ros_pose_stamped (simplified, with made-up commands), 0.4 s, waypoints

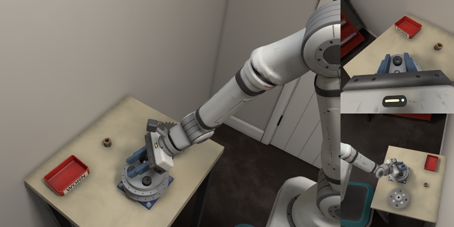R 564 159 98, 59 51 -62, 65 -76 -1, 35. Camera 265 510 792, 32 -61 -72, -86 -50 4
pose: {position: {x: 0.5642, y: 0.1587, z: 0.0976}, orientation: {x: -0.846, y: -0.309, z: -0.407, w: 0.153}}
gripper: {position: 0.0353}

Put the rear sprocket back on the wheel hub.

pose: {position: {x: 0.5591, y: 0.1210, z: 0.1529}, orientation: {x: -0.847, y: -0.311, z: -0.404, w: 0.150}}
gripper: {position: 0.0583}
